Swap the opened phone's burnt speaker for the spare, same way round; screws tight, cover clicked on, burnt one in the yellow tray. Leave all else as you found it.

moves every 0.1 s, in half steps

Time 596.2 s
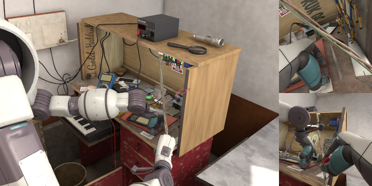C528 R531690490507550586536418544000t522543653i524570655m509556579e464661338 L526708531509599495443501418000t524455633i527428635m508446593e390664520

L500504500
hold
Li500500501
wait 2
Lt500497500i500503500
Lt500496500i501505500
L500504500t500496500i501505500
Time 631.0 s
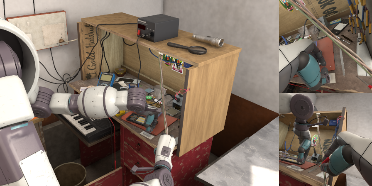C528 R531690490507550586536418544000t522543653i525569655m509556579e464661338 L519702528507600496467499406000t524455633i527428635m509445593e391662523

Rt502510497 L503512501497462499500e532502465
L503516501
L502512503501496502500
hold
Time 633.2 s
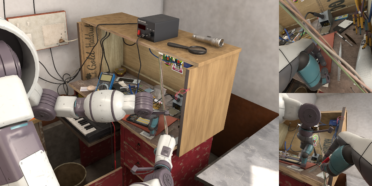C528 R531690490507550586536418544000t522543653i525570655m509556579e464661338 L522707529507600496479498402000t524455633i527428635m509445593e398662517

L500504500
L500502500
L500504500
L500504500
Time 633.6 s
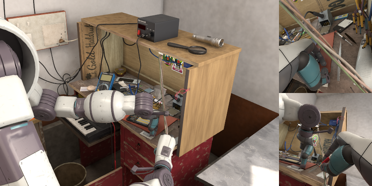C528 R531690490507550586536418544000t522543653i525570655m509556579e464661338 L522707529507600496479498402000t524455633i527428635m509445593e398662517

L500500500
Li500500501
hold
hold
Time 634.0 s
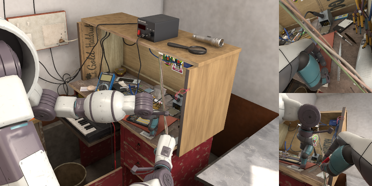C528 R531690490507550586536418544000t522543653i525570655m509556579e464661338 L522707529507600496479498402000t524455633i527429636m509445593e398662517

hold
Li500499500
Li499500500
Lt500496500i500504500
Lt500495500
Li501505500
Lt500501500i500501500
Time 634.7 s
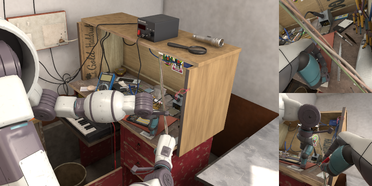C528 R531690490507550586536418544000t522543653i525570655m509556579e464661338 L522707529507600496479498402000t524451633i527432636m509445593e398662517

Lt500500499i500501500m500500499
Lm500500498
Lt500499500
hold
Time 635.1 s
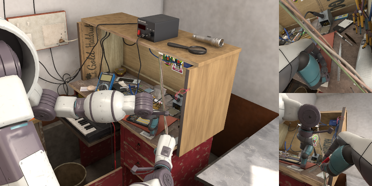C528 R531690490507550586536418544000t522543653i525570655m509556579e464661338 L522707529507600496479498402000t524451633i527433636m509445592e398662517

Lm500500499
hold
hold
hold
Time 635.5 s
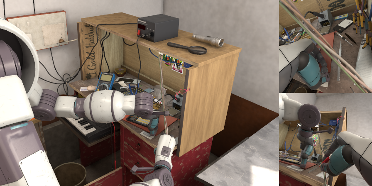C528 R531690490507550586536418544000t522543653i525570655m509556579e464661338 L522707529507600496479498402000t524451633i527433636m509445591e398662517

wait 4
L500502500
hold
hold
hold
L500504500
L500500500
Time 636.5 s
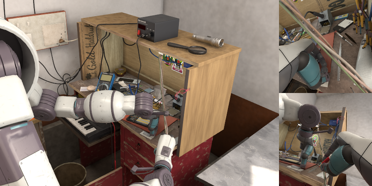C528 R531690490507550586536418544000t522543653i525570655m509556579e464661338 L522707529507600496479498402000t524451633i527433636m509445591e398662517

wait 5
L500500500
L500498500
hold
L500498500
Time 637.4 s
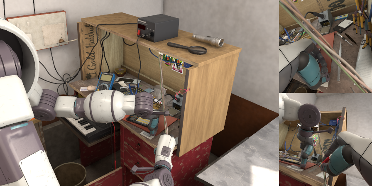C528 R531690490507550586536418544000t522543653i525570655m509556579e464661338 L522707529507600496479498402000t524451633i527433636m509445591e398662517

L500496500
hold
L498496501
L496498501
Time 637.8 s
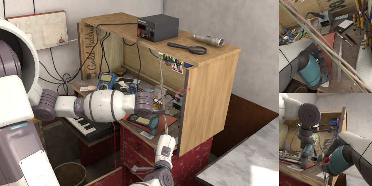C528 R531690490507550586536418544000t522543653i525570655m509556579e464661338 L522706529507600496479498402000t524451633i527433636m509445591e398662517

L493498500
L490500499
L488500500
L488500500
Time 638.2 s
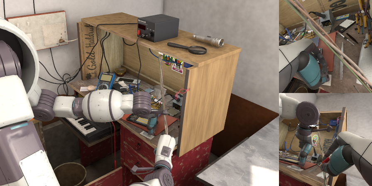C528 R531690490507550586536418544000t522543653i525570655m509556579e464661338 L520706529507600496479498402000t524451633i527433636m509445591e396662517

hold
L497502499
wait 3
Lt500501500i500499500
Lt500502500i500497500m500500501
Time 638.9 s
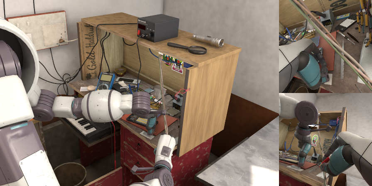C528 R531690490507550586536418544000t522543653i525570655m509556579e464661338 L519706529507600496479498402000t524452633i527432636m509445591e395663517

Lt500504500i499496500m500500502
hold
hold
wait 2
L504498499
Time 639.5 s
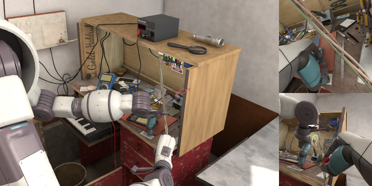C528 R531690490507550586536418544000t522543653i525570655m509556579e464661338 L520706529507600496479498402000t524455633i527429636m509445593e395663517

L512498500
L514498500499502498500
L513498498
hold
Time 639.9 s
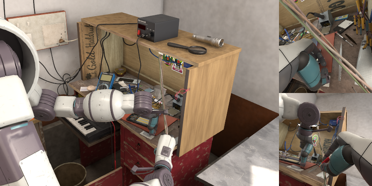C528 R531690490507550586536418544000t522543653i525570655m509556579e464661338 L522706529507600495478497403000t524455633i527429636m509445593e397662517

hold
hold
hold
L501504502
L501506502
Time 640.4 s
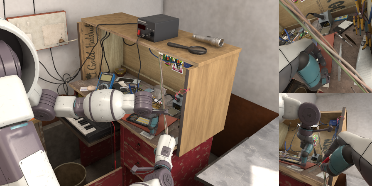C528 R531690490507550586536418544000t522543653i525570655m509556579e464661338 L522706529507600496478497403000t524455633i527429636m509445593e397662517

L500506500
L500506500
L500506500
hold
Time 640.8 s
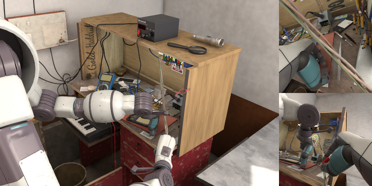C528 R531690490507550586536418544000t522543653i525570655m509556579e464661338 L522707529507600495478497403000t524455633i527429636m509445593e397662517

L500504500
hold
L500500500
Li500499500
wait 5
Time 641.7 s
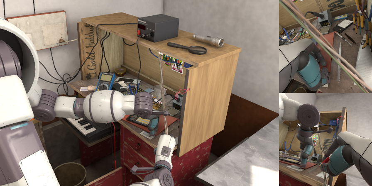C528 R531690490507550586536418544000t522543653i525570655m509556579e464661338 L522707529507600495478497403000t524456633i527428635m509445593e397662516

Lt500496500i500504500
Lt500495500i500505500
Lt500495500i500505500
Lt500496500i500504500
